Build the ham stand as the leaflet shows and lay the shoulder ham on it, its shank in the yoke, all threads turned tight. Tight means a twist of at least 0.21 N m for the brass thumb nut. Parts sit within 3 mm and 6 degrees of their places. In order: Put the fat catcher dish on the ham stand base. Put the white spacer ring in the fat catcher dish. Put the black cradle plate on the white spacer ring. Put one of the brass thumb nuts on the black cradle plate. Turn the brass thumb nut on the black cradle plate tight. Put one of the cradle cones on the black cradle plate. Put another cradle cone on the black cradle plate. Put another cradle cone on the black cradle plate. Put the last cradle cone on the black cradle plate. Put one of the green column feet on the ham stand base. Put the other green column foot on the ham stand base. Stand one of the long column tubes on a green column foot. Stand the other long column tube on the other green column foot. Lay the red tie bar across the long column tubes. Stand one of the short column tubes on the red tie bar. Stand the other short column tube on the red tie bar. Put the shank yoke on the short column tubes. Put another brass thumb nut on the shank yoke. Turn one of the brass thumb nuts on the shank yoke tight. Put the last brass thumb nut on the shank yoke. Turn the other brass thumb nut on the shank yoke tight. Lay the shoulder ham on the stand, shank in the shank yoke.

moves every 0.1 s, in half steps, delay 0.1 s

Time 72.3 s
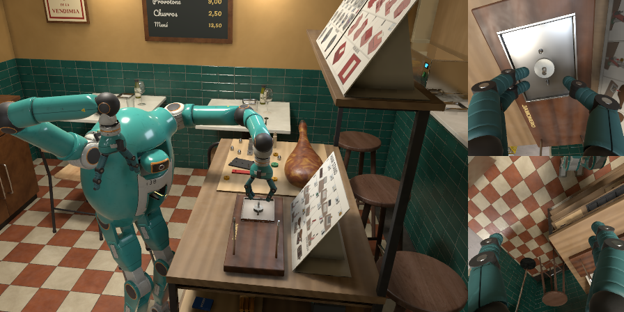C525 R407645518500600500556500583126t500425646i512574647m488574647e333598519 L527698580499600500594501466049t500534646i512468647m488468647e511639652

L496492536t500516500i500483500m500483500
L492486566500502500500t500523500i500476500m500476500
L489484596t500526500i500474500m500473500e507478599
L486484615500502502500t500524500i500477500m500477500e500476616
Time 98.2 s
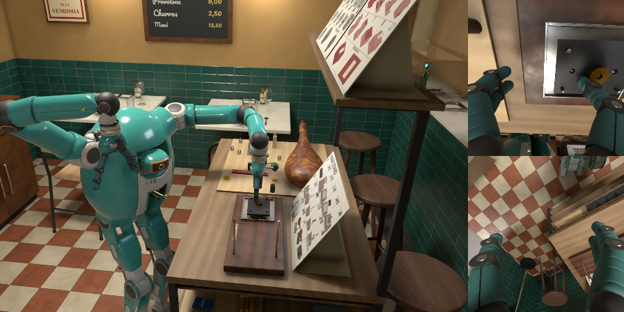C525 R407645519500600500556500583126t500425646i512574647m488574647e333597520 L527705599500600500490500400094t500553646i512442647m488442646e513644670

L526502457t500508499
L502502458t500511498
L475500473t500510498
L462498490t500508498
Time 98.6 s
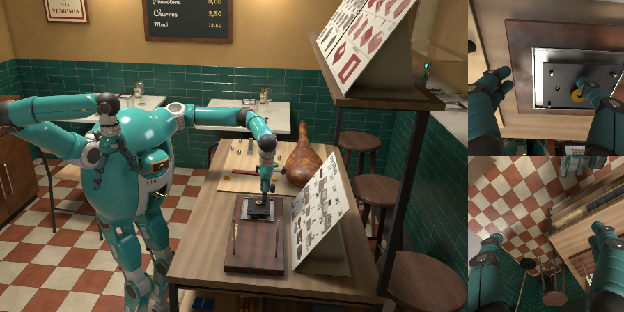C525 R407646518500600500556500583126t500425646i512574647m488574647e333597519 L532705592500600500491500400099t500558646i512442647m488442646e512645663

L472498500t500502500
Lt500498500
Lt500496501
Lt500495501
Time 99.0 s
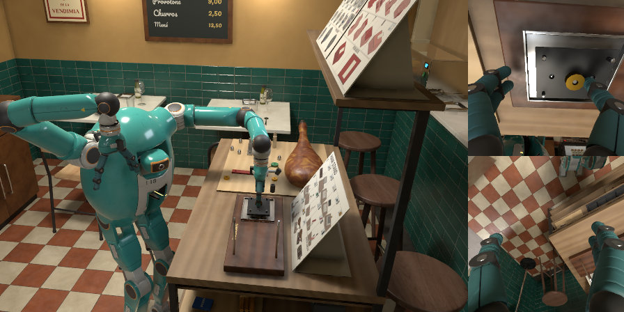C525 R407645518500600500556500583126t500425646i512574647m488574647e333597520 L527705591500600500491500400105t500564644i512442647m488442646e512645663

L498500504t500495501
L483500517t500494501
L470500532t500493501
L478500541t500491502
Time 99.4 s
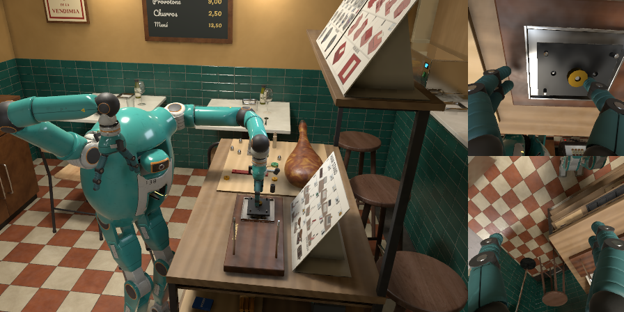C525 R407646518500600500556500583126t500425646i512574647m488574647e333597519 L523705594500600500490500400105t500564644i512442647m488442646e513645667

L498500540t500490502
L523500525t500492502
L538502504t500498500
L545500482t500503499
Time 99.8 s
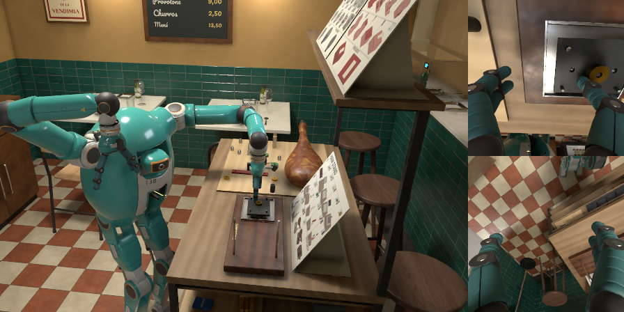C525 R407645519500600500556500583126t500425646i512574647m488574647e333597520 L526705599500600500490500400094t500553647i512442647m488442646e513645671

L544500466t500506499
L526500457t500510499
L502500458t500512499
L475498475t500510498
